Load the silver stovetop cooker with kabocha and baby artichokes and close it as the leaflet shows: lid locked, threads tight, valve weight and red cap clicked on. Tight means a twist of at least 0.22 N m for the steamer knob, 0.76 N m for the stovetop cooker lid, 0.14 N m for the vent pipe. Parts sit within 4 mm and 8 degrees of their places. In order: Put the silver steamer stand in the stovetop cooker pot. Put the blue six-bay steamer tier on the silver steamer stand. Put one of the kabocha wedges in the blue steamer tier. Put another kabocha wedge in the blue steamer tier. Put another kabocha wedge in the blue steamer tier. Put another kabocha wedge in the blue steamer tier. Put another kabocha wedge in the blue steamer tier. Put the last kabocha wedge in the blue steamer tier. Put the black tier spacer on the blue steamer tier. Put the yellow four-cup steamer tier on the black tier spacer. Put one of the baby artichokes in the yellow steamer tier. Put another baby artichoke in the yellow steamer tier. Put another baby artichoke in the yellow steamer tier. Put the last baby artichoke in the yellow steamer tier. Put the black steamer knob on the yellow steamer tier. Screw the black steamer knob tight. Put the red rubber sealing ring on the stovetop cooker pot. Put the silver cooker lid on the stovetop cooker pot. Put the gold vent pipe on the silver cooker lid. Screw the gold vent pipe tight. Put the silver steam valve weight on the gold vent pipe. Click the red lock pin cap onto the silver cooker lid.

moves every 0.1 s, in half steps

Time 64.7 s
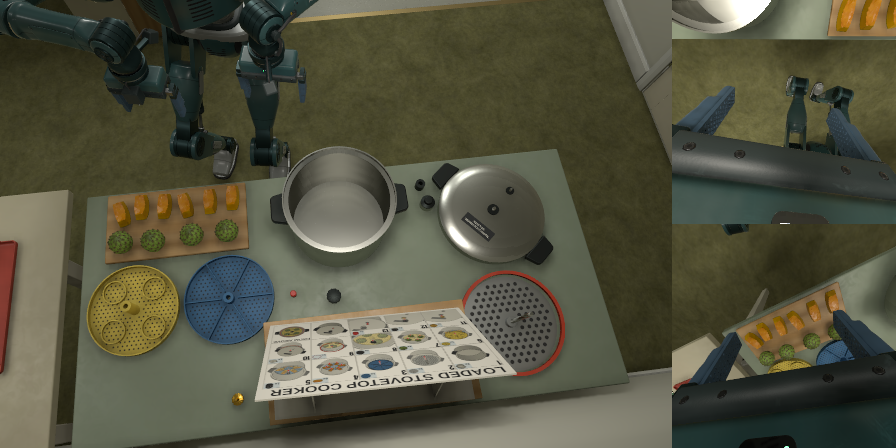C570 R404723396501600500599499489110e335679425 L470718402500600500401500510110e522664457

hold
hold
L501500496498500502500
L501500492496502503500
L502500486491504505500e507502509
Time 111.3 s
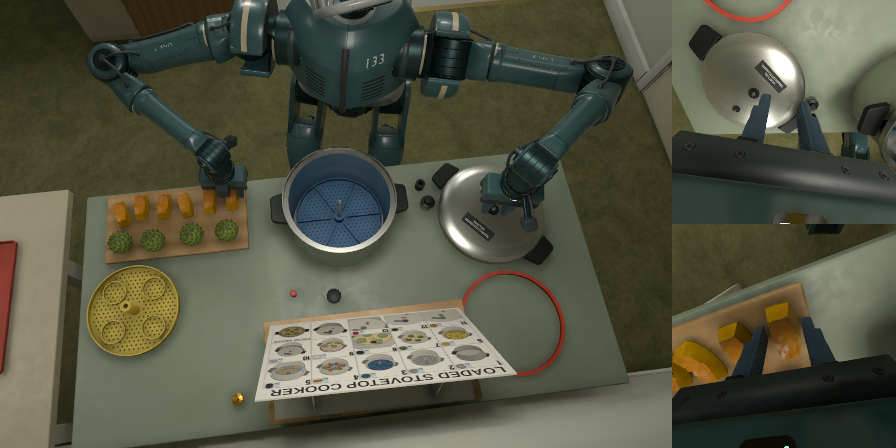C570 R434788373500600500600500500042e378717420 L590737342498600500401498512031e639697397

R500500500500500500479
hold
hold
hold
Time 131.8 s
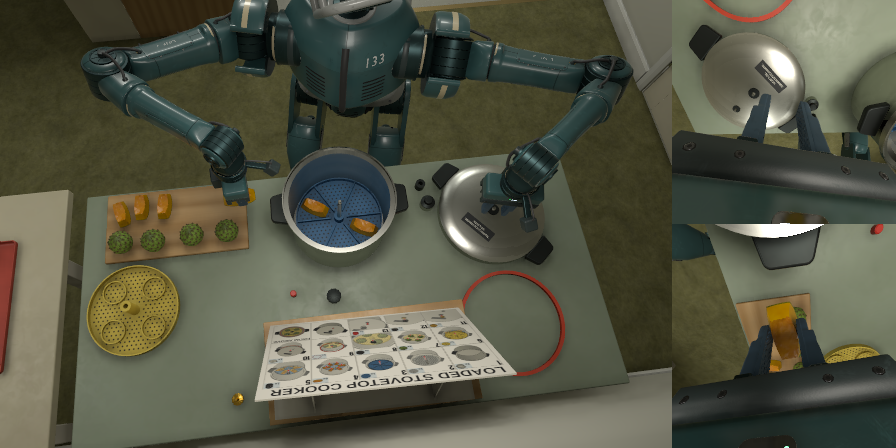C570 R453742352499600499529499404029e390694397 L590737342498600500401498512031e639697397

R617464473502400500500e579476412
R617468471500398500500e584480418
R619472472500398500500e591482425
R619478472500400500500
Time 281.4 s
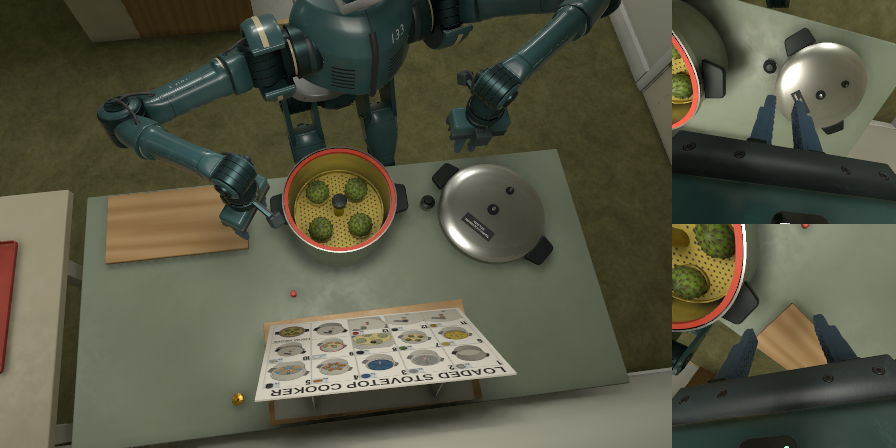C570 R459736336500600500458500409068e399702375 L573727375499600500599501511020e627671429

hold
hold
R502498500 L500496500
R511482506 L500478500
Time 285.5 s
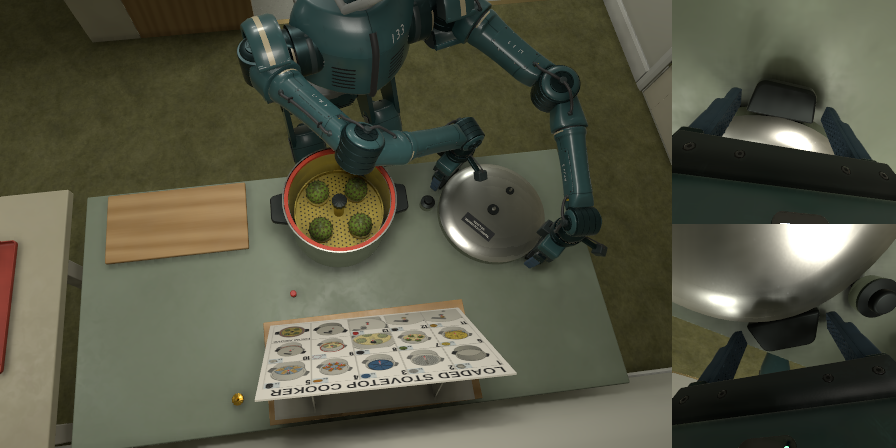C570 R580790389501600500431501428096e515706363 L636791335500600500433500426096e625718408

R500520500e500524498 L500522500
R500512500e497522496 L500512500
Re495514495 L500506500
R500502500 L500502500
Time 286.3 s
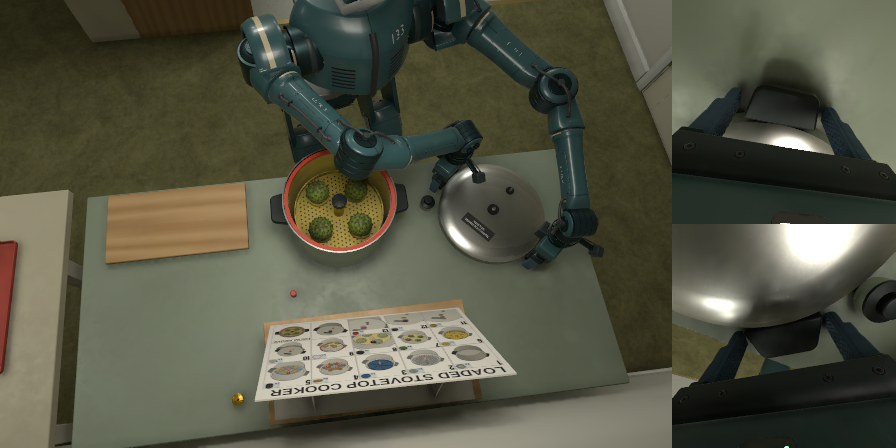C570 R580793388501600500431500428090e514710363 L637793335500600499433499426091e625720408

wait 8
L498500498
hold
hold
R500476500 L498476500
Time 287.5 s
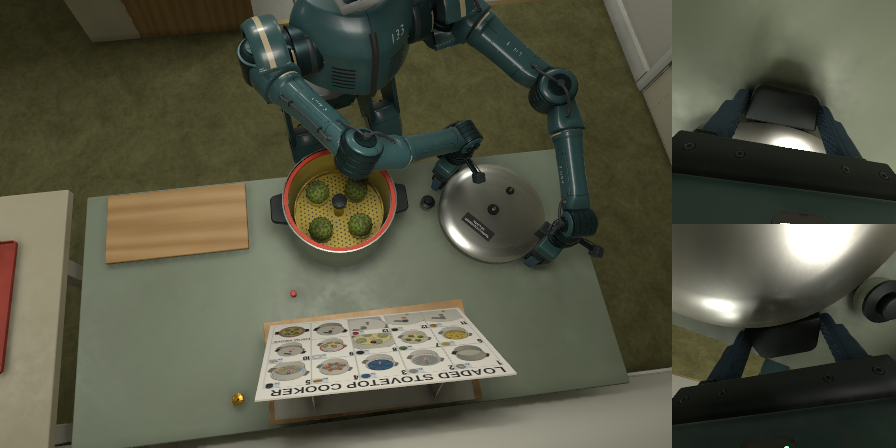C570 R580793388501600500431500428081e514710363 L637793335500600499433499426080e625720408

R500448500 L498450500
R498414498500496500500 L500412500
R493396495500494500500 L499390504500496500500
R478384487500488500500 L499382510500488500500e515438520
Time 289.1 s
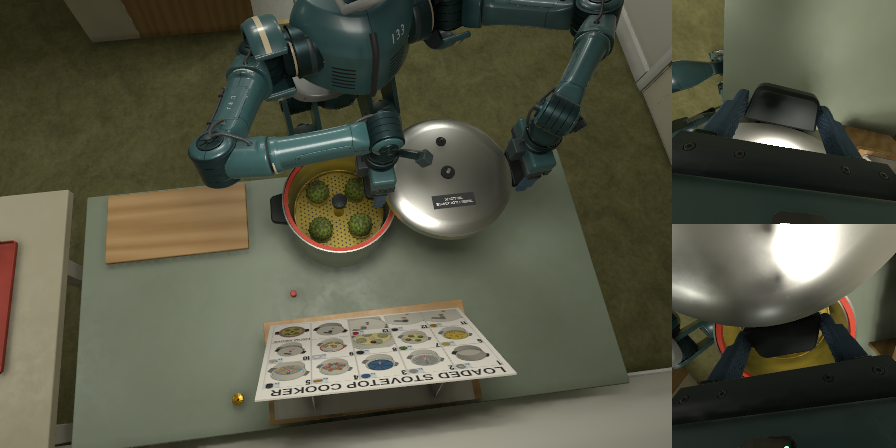C570 R521731352501600500518500402080e447687347 L599731365501600500519500402080e635686430

R410482431502454500500e415524515 L367480555497454504500e478464485
R414488432502454500500e427524518 L358486551497454504500e466460469
R418494434502454500500e437524518 L352494549497454504500e453454459
R423502439502454500500e445524519 L349502544496456503500e436450449
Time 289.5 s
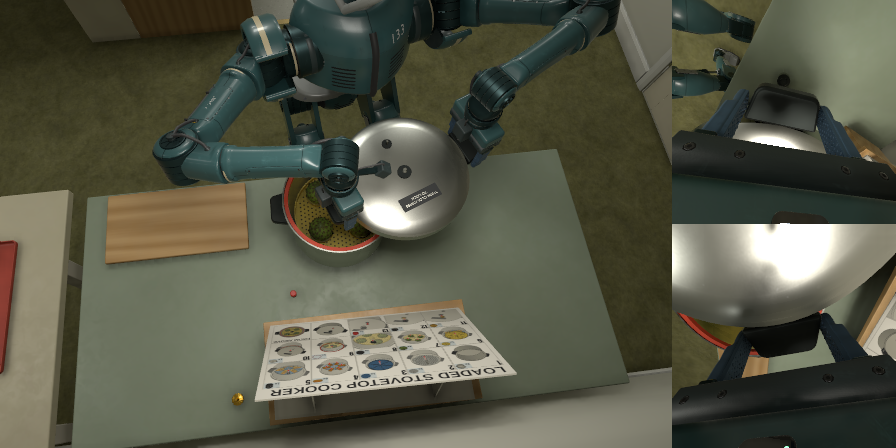C570 R502729338501600500551499414080e431693351 L570729377501600501553501415080e628677424

R427510444502456500500e451524518 L348508538496458503500e421448443
R430522452502462500500e453526520 L351520530497464504500e408456435
R430536462502470500500e453528522 L360534519497470504500e400468434
R441554476502480502500e457530522 L389552511498480502500
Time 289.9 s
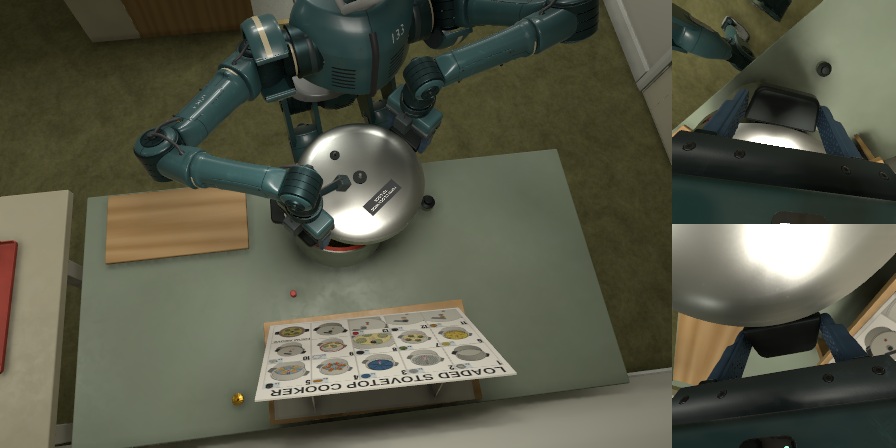C570 R487734327501600500574499433080e420699356 L539733385500600502575501434080e609668411

R457566486502490502500e467528518 L423564504498490502500
R479560493502496502500 L460558501
R494544499 L484540496
R502520502 L495518495
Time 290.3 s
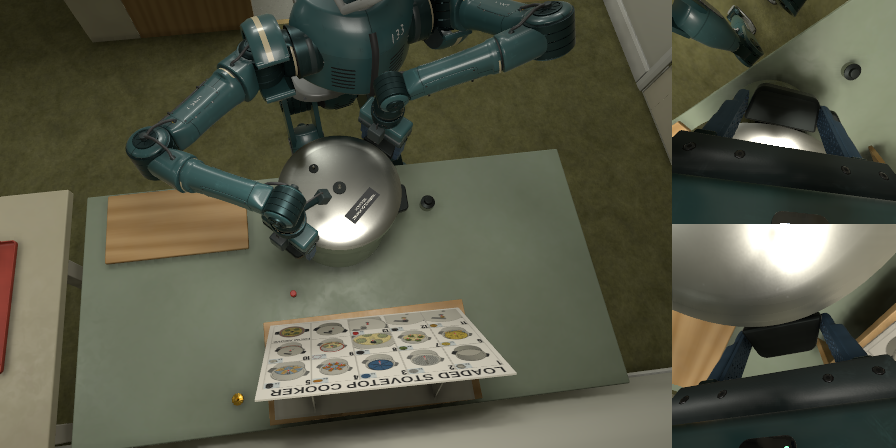C570 R481746325501600500578499438080e414704359 L529746386499600502580502440080e600669403

R502506502 L497504496496504501500
hold
hold
R502500500
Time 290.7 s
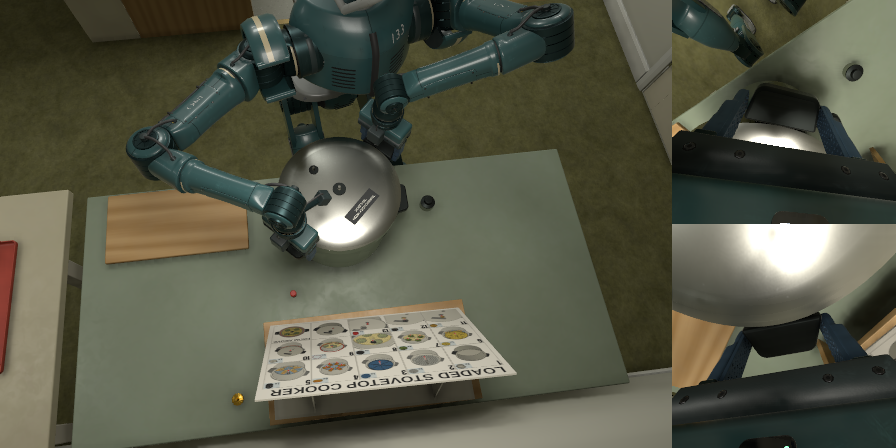C570 R481747325501600500578499438080e414704359 L529747386499600502580502440080e599670403

R504504499502502500500 L497500494
R504506497 L497504492
R504506499 L499504492
R504504501 L499502494
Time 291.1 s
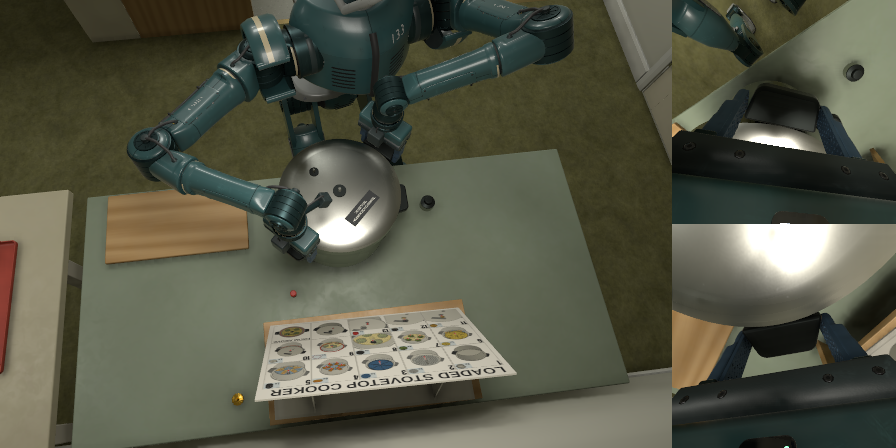C570 R481748325501600500579499438080e414704359 L529748385499600502580502440080e599670402

R504506503 L497502496
R502508500 L497504496
R502510502 L497508494
R502512502 L497508496
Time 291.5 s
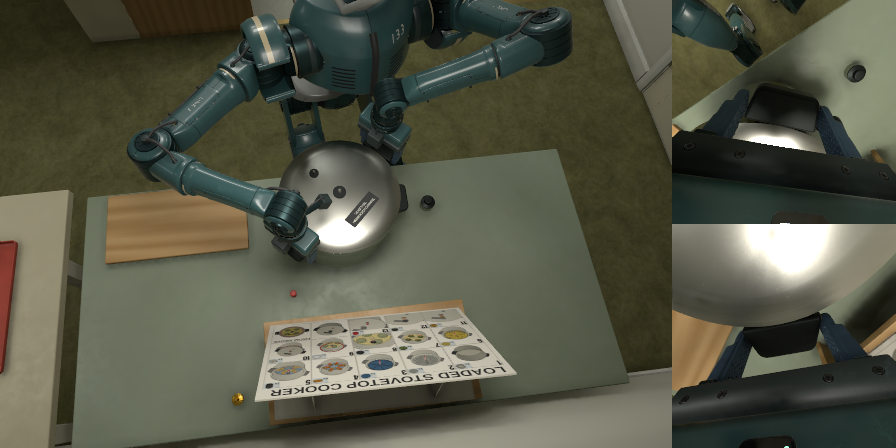C570 R481750325501600500579499438080e414705359 L529750385499600501580502440080e599671402

R504510503 L497508496498504502500
R502508500 L497506494
R504508501 L499504494
R504506503 L497504494
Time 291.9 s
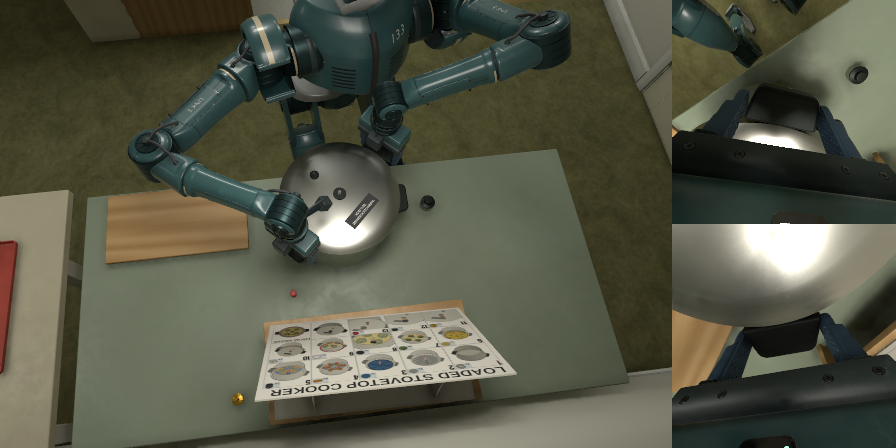C570 R481752325501600500579500438080e414706359 L529752385499600502580502440080e599672401

R502506502 L497504496
R502504502 L497502496
R504504503 L497500494
L497498494
hold
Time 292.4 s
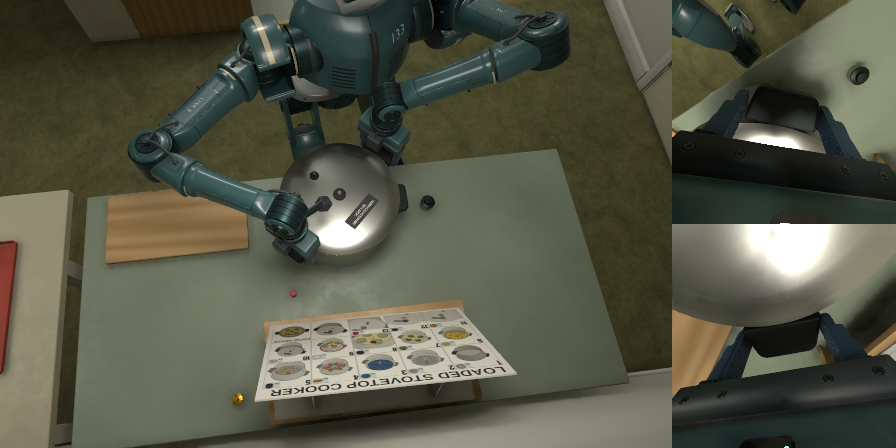C570 R481753325501600500579499438080e414706359 L529753386499600501580501440080e598672401

hold
R495502507502510500500 L504498488498510502500
R488502515502518500500 L511498481498518502500
R479502523502526500500 L520498470498526502500
R474502531502532500500 L525498463498534502500
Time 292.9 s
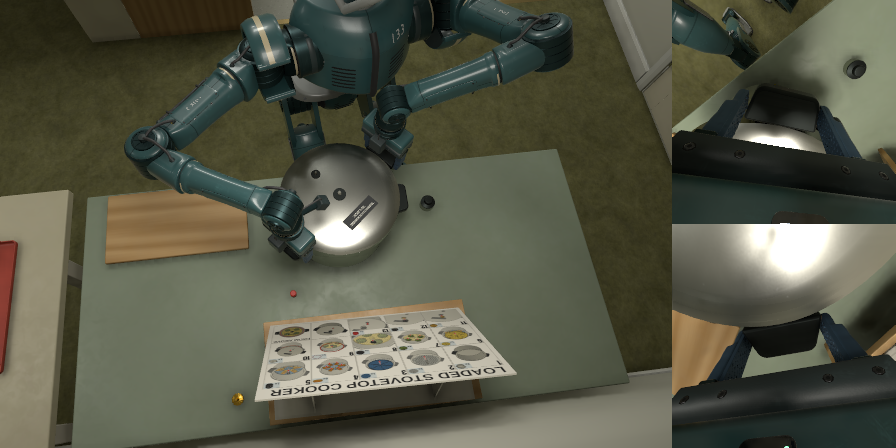C570 R478753327501600500573499431080e411707361 L532753383500600501574501433080e601674401

R471502538502538500500 L528498455498538502500
R472502543502540500500 L527498451498540502500
R476500545502540500500 L523496449496540501500
R477500547502540500500 L519496446496540501500
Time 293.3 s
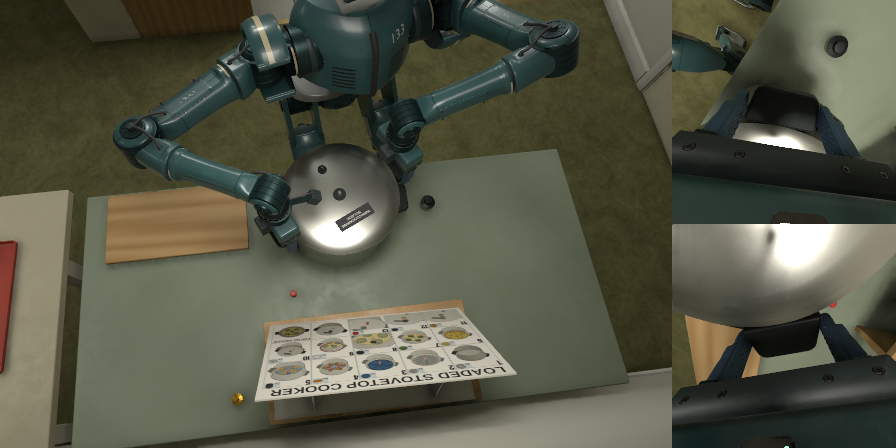C570 R472753335500600499552499414080e404707368 L539753375500600501553501415080e606679401

R481500548502540500500 L515496446496540501500
R485500548502538498500 L511496445496538501500
R490500545502534498500 L507496448496534501500
R494500542502532498500 L504496452496532501500
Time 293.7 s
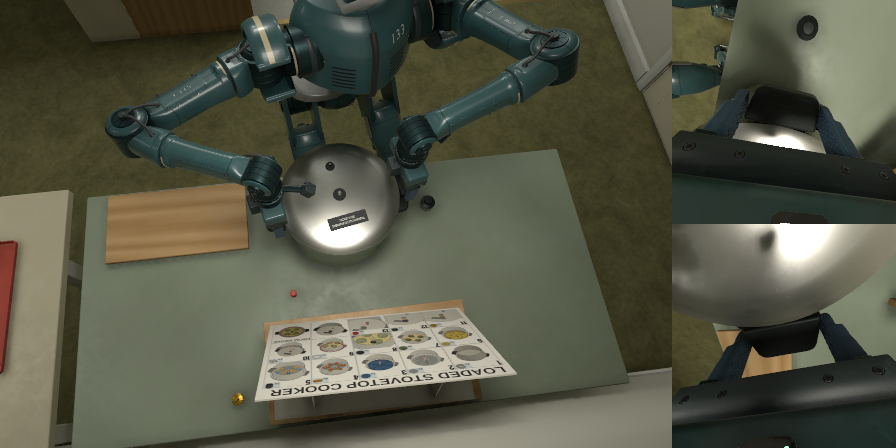C570 R468753345500600499528500404080e399708374 L543753365501600501529501404080e607683400

R497498536502526498500 L500494458496526503500
R500498528502522498500 L497494465496522503500e491504493
R503498523502516498500 L496494471497516504500e491500495
R504498517502512498500 L493494477497512504500
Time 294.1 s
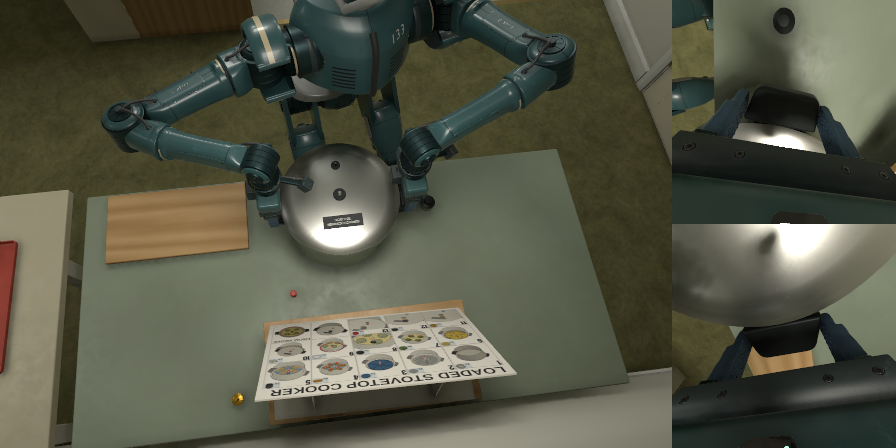C570 R466753351499600500512500401080e397709377 L544754359501600501514500401079e606684398

R504498513502508498500 L492494481497508504500
R505498511502508498500 L492494485497508504500
R505498509
L493494493
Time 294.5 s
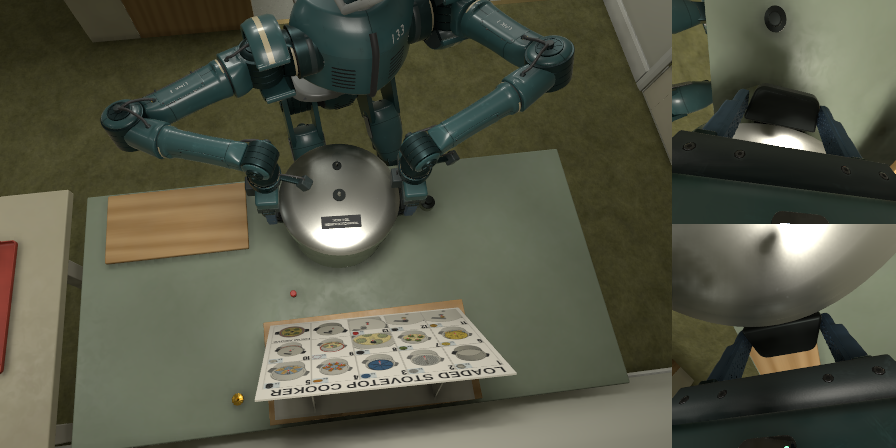C570 R466753352499600500508500400080e397709378 L544754357501600501510500400079e605685398

hold
hold
R506500503502502498514 L493496493497502504514
hold
L495496493
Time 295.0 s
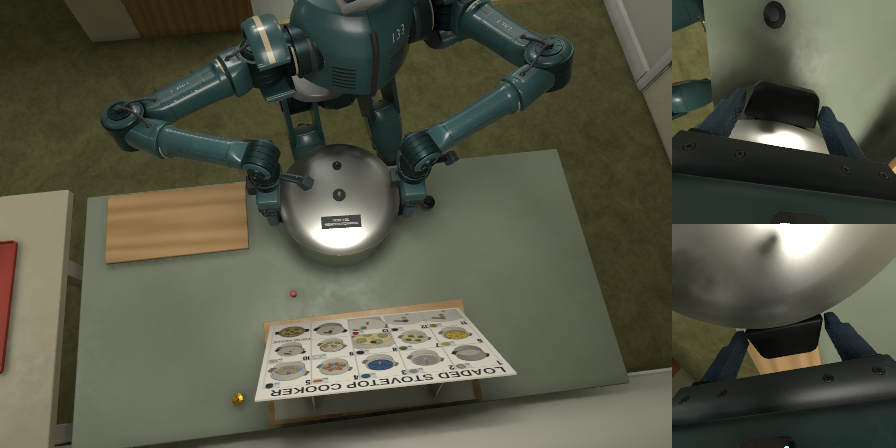C570 R467753353500600500507500400094e397709377 L543753357500600500509500400090e605685397

hold
hold
hold
hold
hold
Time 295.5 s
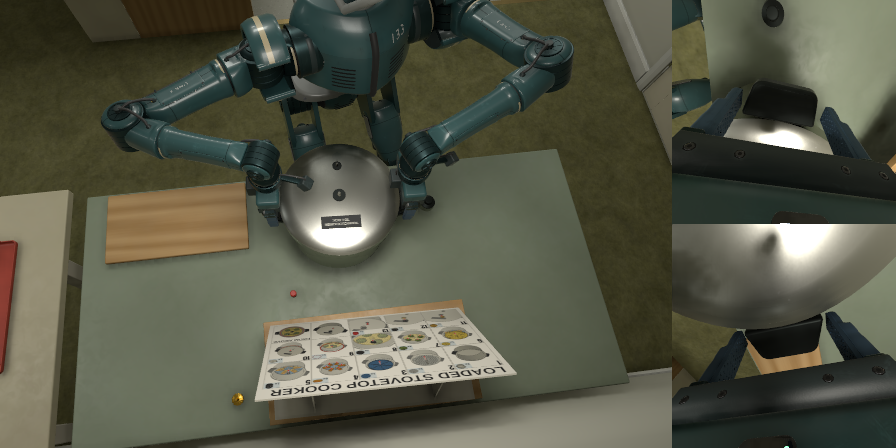C570 R467753353500600501507501400094e397709377 L543753356500600499509499400093e605685398

R500478500 L500476500
R498456498 L504450501500500500476
R485448488 L519426509
R469458476500504498460 L541418522500498500500
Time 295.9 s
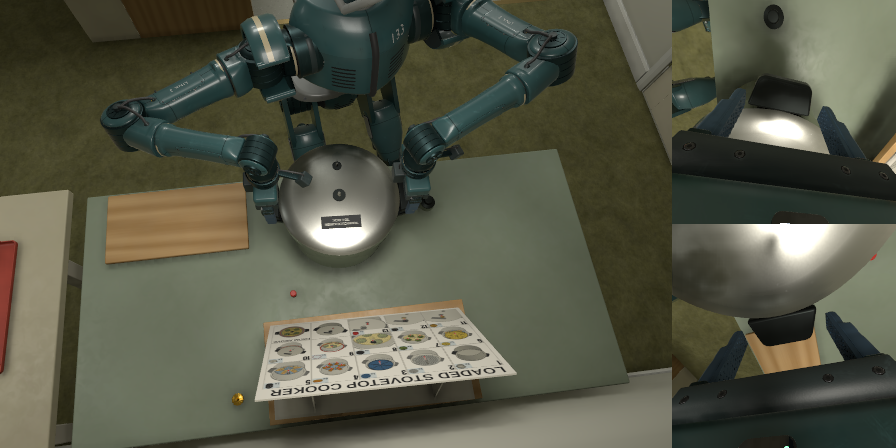C570 R466746352500600501507501400094e397708377 L545744357499600499509499400082e607681400

R446476448499516492460 L573426540
R428496422500528488460 L602446554
R423512401498542482460 L619468560500498500500e590498595
R426524389497554477467 L625484563e587510603
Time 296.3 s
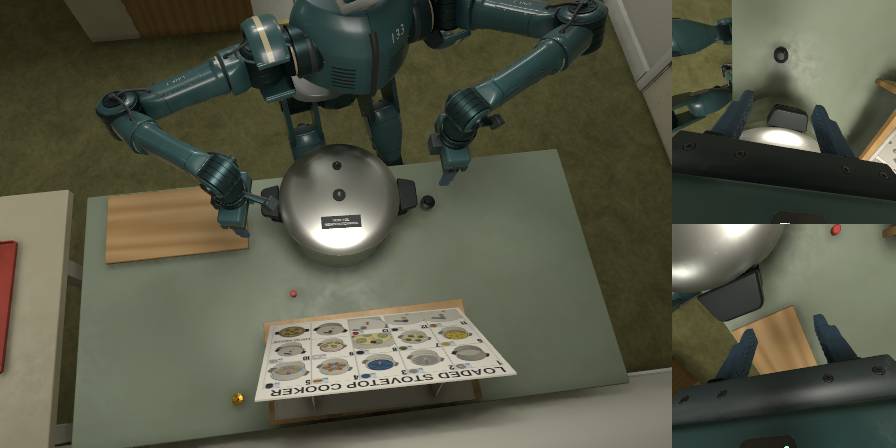C570 R452744337509600500488501401064e393709384 L565731367499600498510498401069e623678416

R436534378493562477500 L626496567502498498500e582524608
R447542372489564476500 L628504568502498498500e574536611
R459544367485564478500 L626510565e563544615
R468546362483564478500 L626512565502498500500e551550618
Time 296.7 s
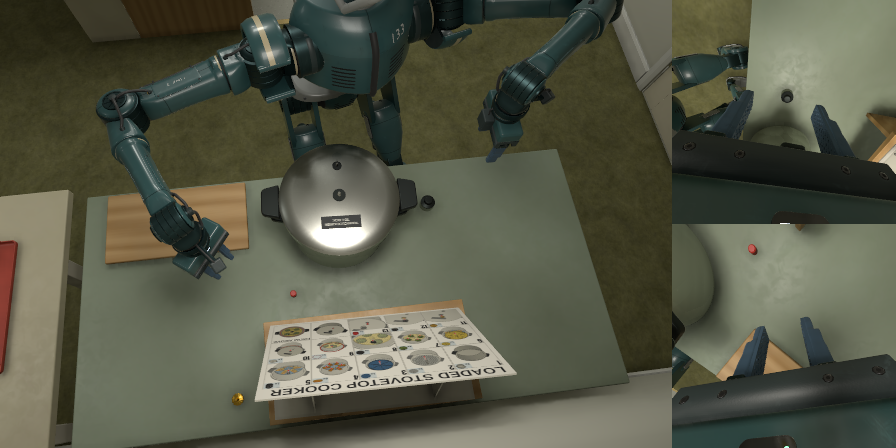C570 R440752310524596486445501416040e393710384 L591731381499600498511498401069e639685440

R481546360481562479500 L626516565e539554616
R491548358478564483500 L624518565502498498500
R503548357476564485500 L611518557502498498500
R513548358476562487500e552506432 L592516549
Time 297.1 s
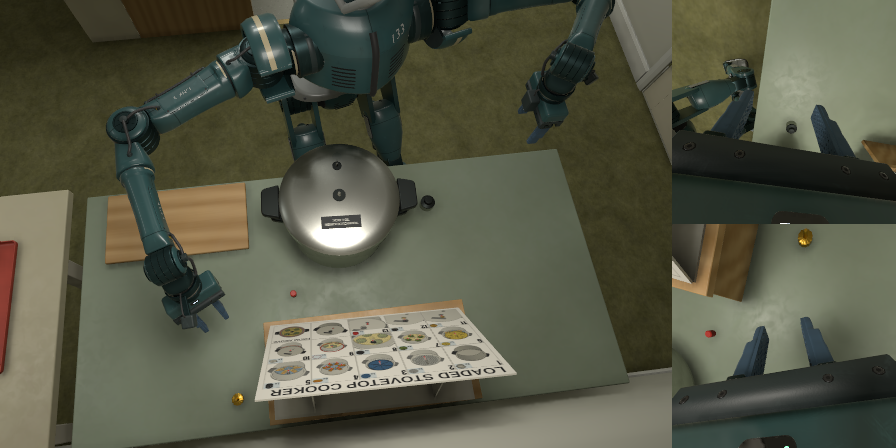C570 R437762281524589462414501449040e400712373 L617735394499600498512499401069e645696463

R523546362475558491500e567504424 L568512533
R532540369476552495500 L545508522
R537536388482538498500 L523504511
R540530411488524498500
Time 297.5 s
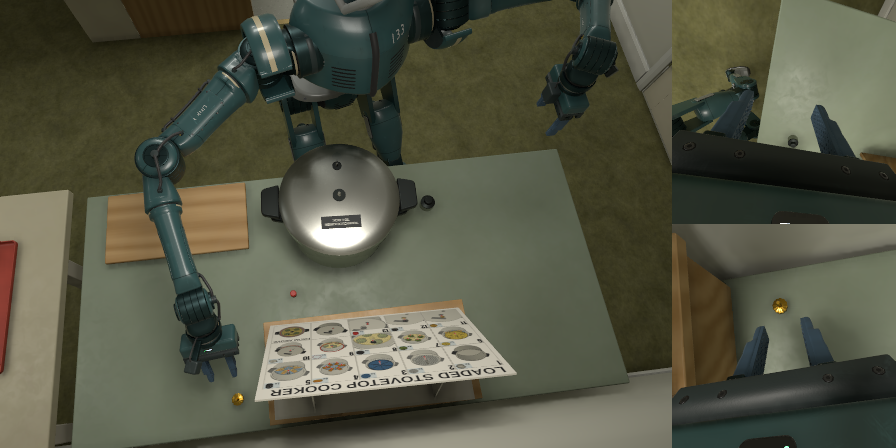C570 R442770254511581443402501483040e416714357 L627736400499600499513499401069e645701471

R533522438492512499500
R525514461
R515506480
hold
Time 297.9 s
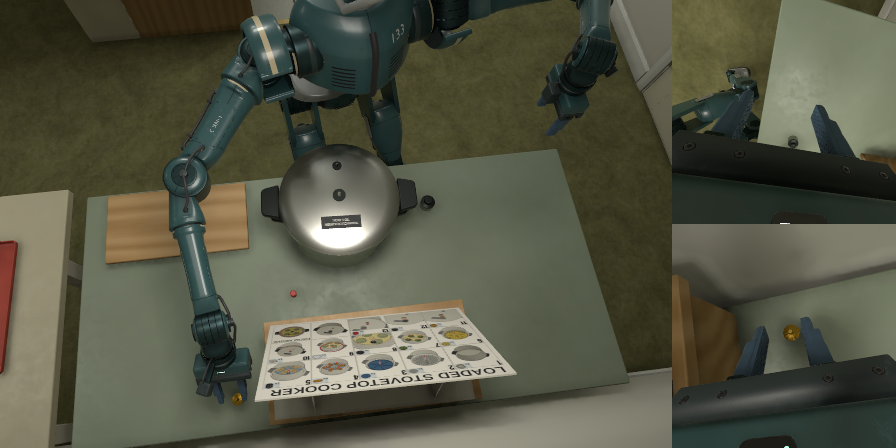C570 R447774245508580440401501488040e428717350 L627736400500600499513499401069e645701470

hold
L500500500
R502504500
R498518498
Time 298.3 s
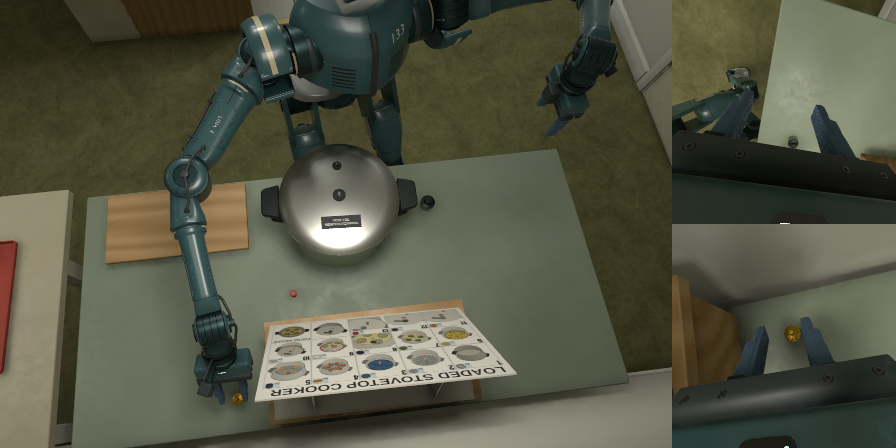C570 R447774245508579440401501488040e428718350 L627736400500600499513499401069e645701470

R495538495
R497556496
R498566498
R500558500
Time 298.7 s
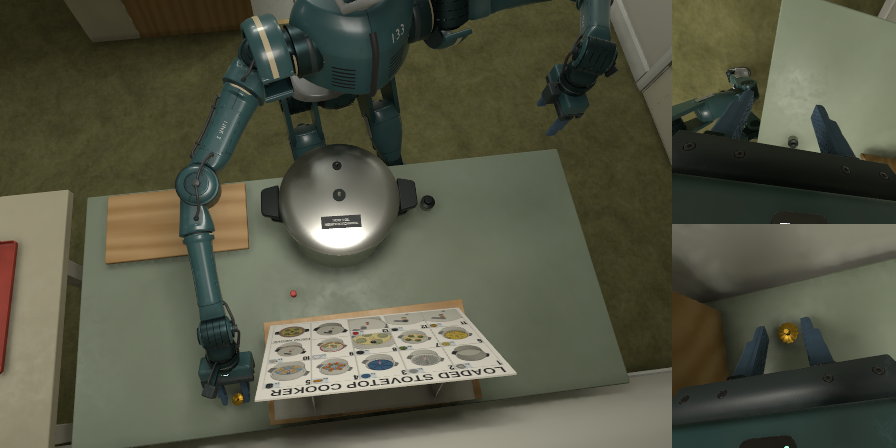C570 R446786244508579440401501488040e432723349 L627736400500600499513499401069e645701470

R498540500
R500524500
R500514500
hold
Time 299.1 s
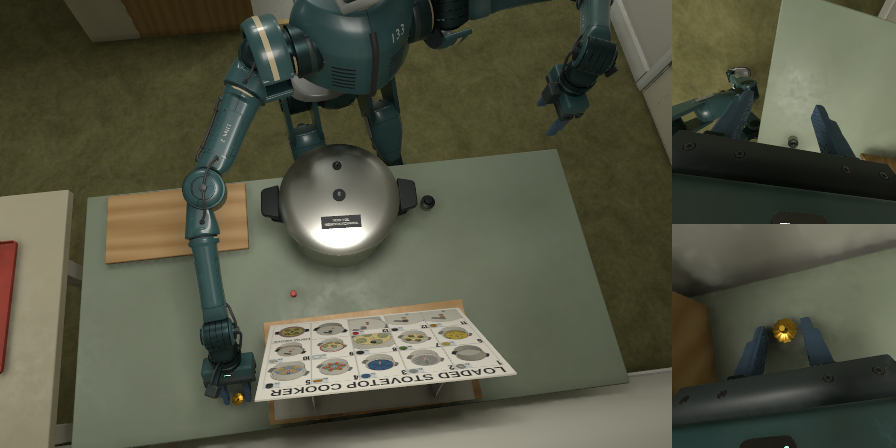C570 R446791244508579440401501488040e434727349 L627736400500600499513499401069e645701470

hold
R500500500500500502475
hold
hold
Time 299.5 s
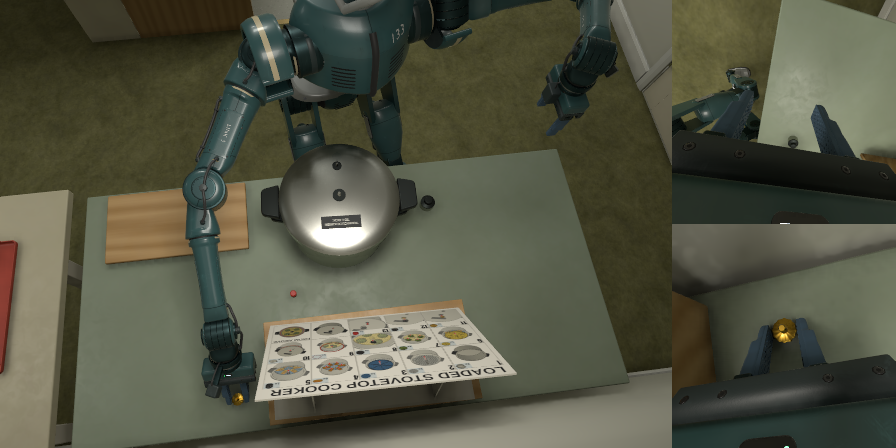C570 R446791244508579440401500488026e434727349 L627736400500600499513499401069e645701470

hold
hold
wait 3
R500478500
R500452500
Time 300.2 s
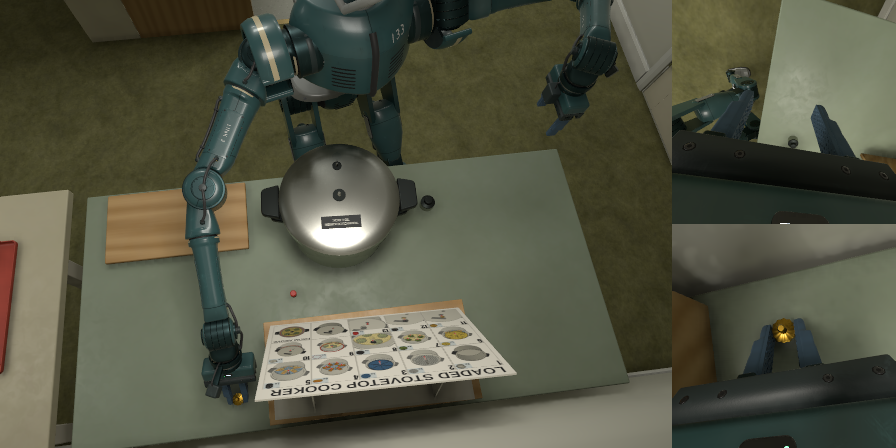C570 R446790244508579440401500488025e434726349 L627736400500600499513499401069e645701470

R500418500
R501396504500496500500
R503378510500486500500
R508370519500472498500
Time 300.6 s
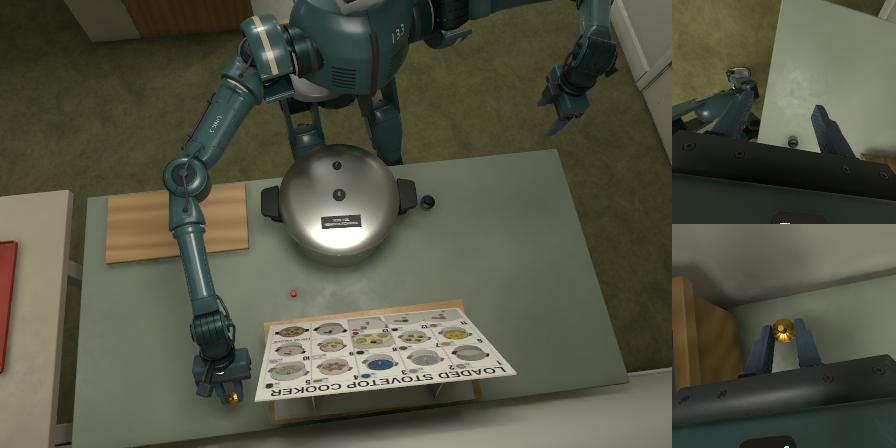C570 R447769245510579440401500484025e426716351 L627736400499600499513499401069e645701470

R512370532500456498500
R518374547500440500500
R524380564500428500500
R530386577500422500500
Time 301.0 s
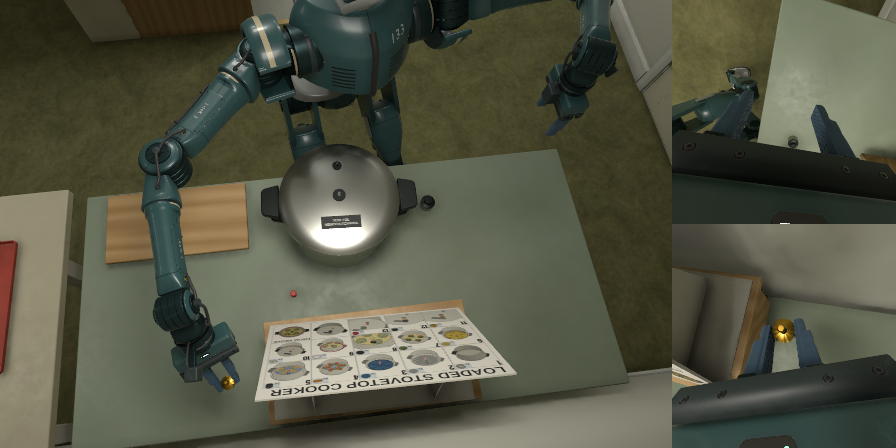C570 R450742254533579448416500446025e418708356 L627736400499600499513499401069e645701470

R534396591500418500500
R541406602500416500500e486470514
R545418613500416498500
R548428620502416498500
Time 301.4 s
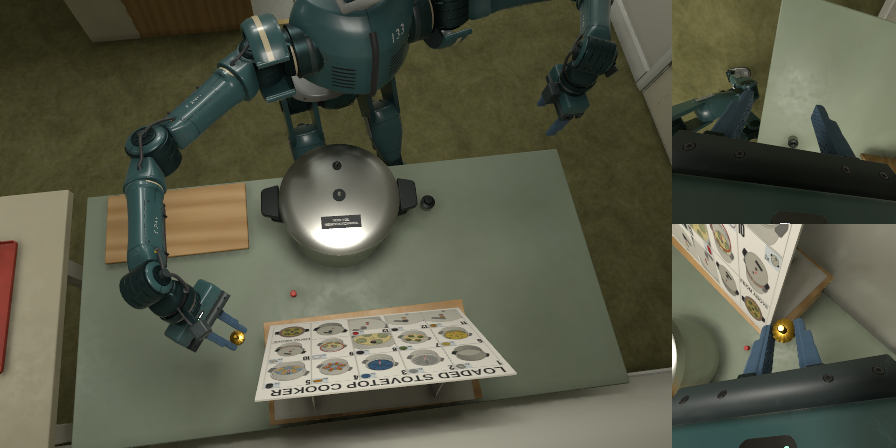C570 R458722275556579474460499408025e414702359 L627736400500600499513499401069e645701470

R552440624502416500500
R557448629500416500500
R561460629502416500500
R563468630502416498500
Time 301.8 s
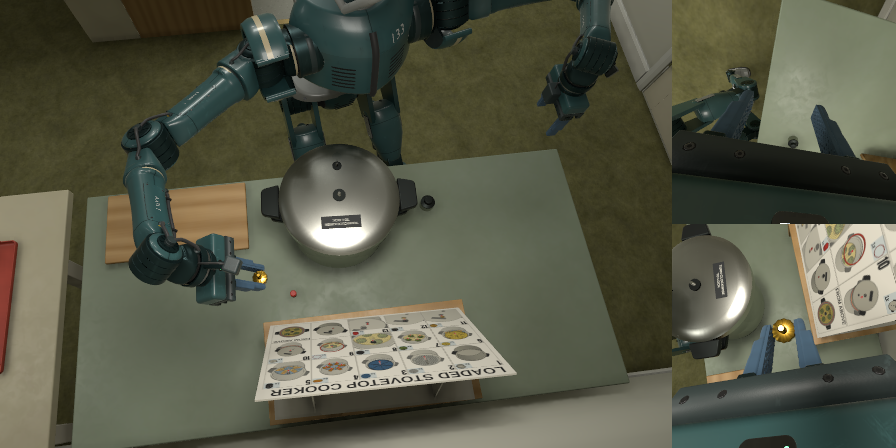C570 R470711302560579510518498402025e414700360 L627736400500600499513499401069e645701470

R567478628502416498500
R570488626502418500500e524494483
R572498623502418500500e531494480
R575508619502418498500e542500471
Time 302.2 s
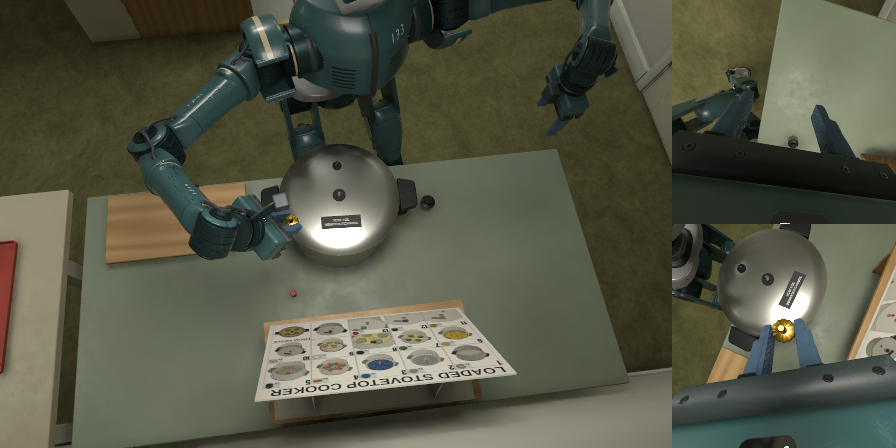C570 R484708328544580541570499429025e418699357 L627736400500600499513499401069e645701470

R576524611502420498500e551502468
R575540601502428500500
R571562586502442500500
R563578569502458498500
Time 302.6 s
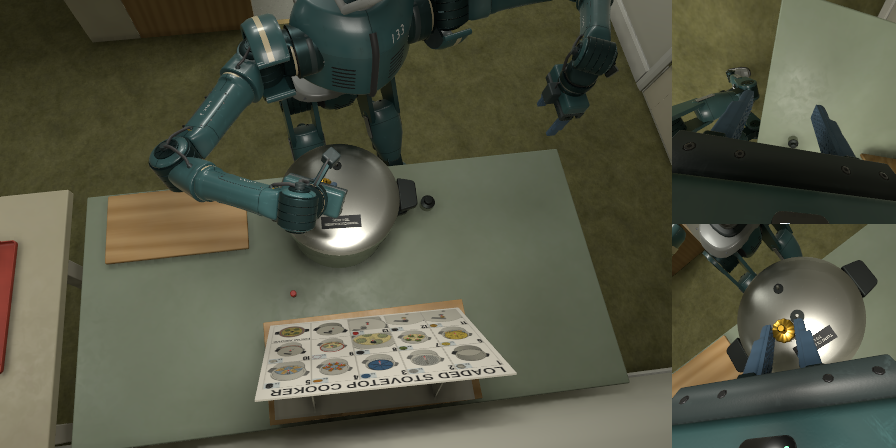C570 R500716349517580558596499473025e429701350 L627736400499600499513499401069e645701470

R544588544502474498500 L500500500
R525584524500486498500
R511566510
R504544503
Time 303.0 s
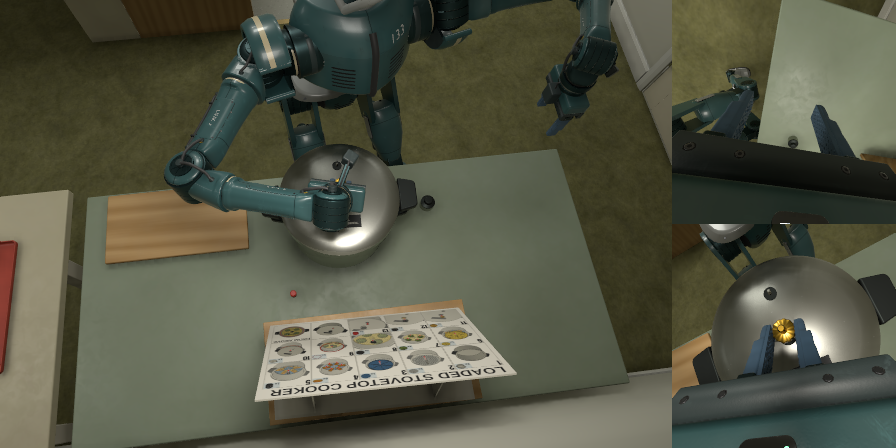C570 R506733356510580560599499485025e432709348 L627736400500600499513499401069e645701470

R500522500
hold
hold
hold
R500502498
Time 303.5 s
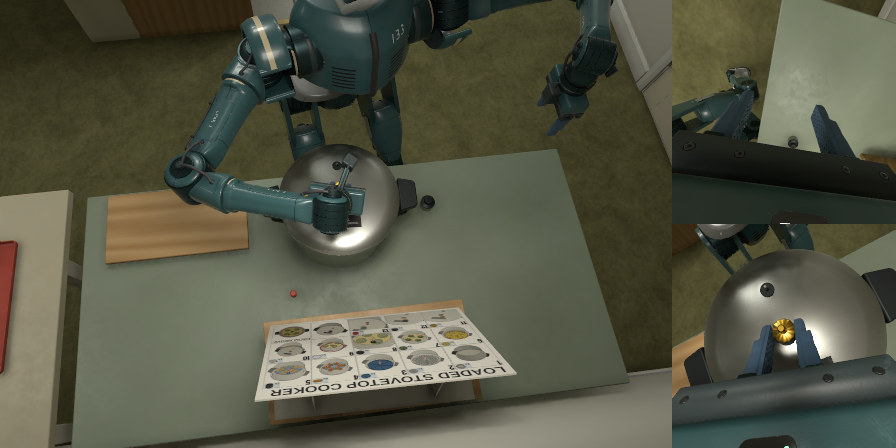C570 R506736356510580559599499485025e432710348 L627736400500600499513499401069e645701470

R498506498
R496510497502500500500
R496512497e500498500
R498512498
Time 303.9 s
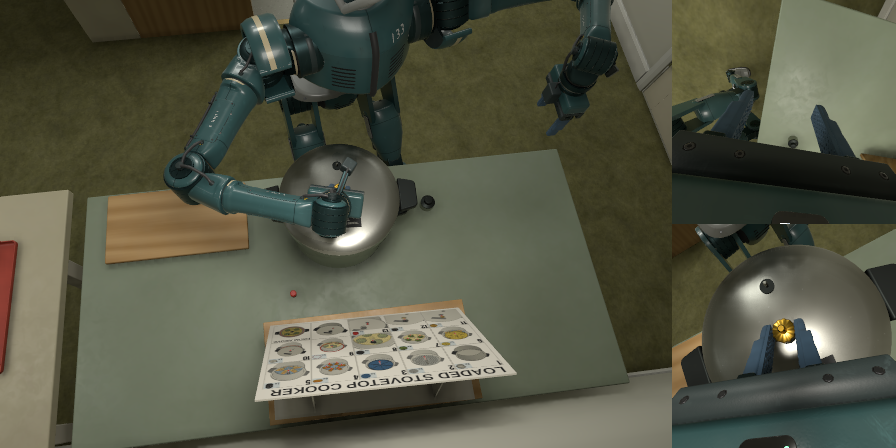C570 R505738355510579560599499485025e431710348 L627736400500600499513499401069e645701471

R500512500
R500512502
R500510500
R500510500
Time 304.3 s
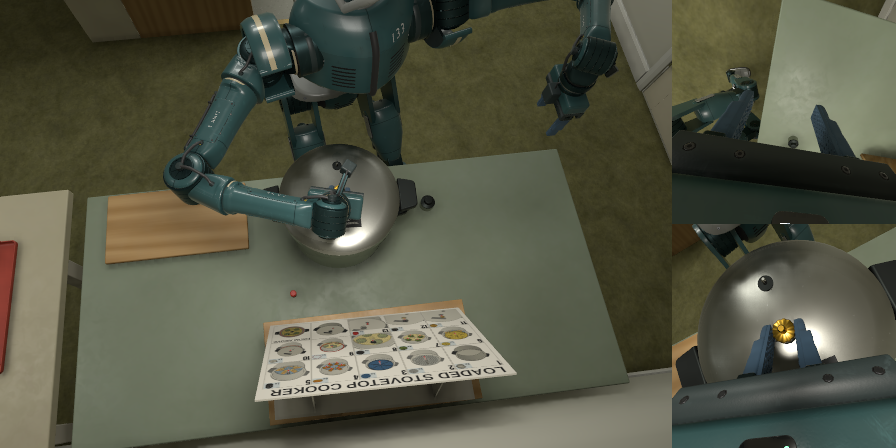C570 R505741355510579560599499485025e431711348 L627736400500600499513499401069e645701471

R500512500
R500508500
hold
R500502498
hold
R500502498500500500510
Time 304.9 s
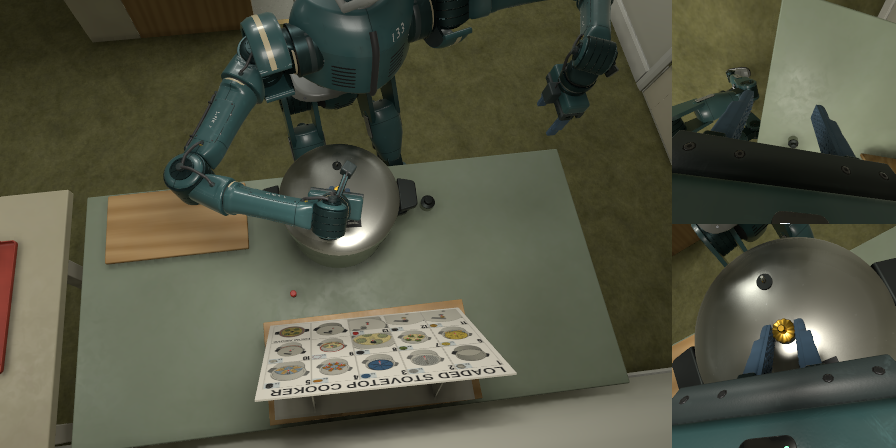C570 R505742355510579560599499485025e431712349 L627736400500600499513499401069e645701471

hold
R500500500
R500498502493492495500
R500500500483480490500
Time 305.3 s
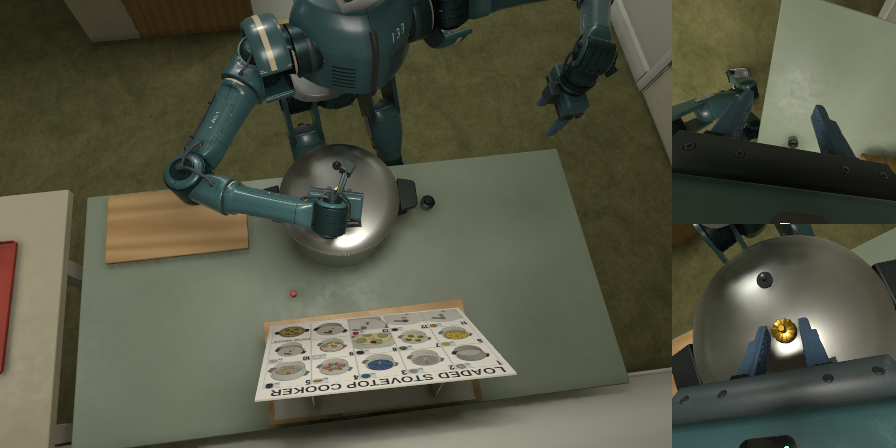C570 R505742355509581558599496489035e431712349 L627736400500600499513499401069e645701471

R500500500472466482500
R500502500464456479500
R500502500460450481500
R500502500462446483500
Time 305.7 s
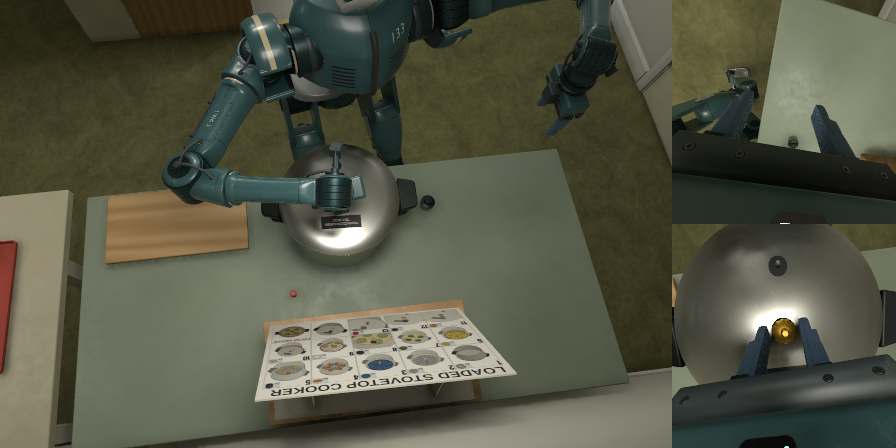C570 R505742355506593537596484524035e431710349 L627736400500600499513499401069e645701471

R500502498461444487500e500484500
R500502498461444489500
R500502498465446493500
R500502498466446497500
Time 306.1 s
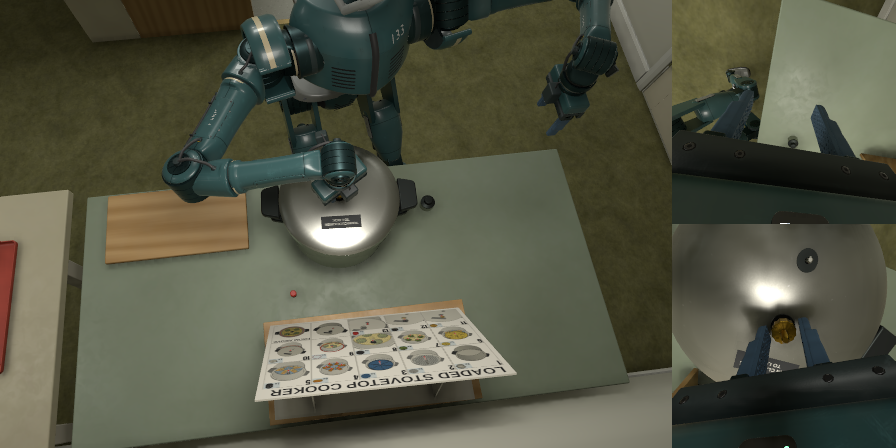C570 R505743355502599512576490564035e431708348 L627736400500600499513499401069e645701470

R500502498472456500500
R500502500482470502500
R500502500490484501500
R500500500496494499480
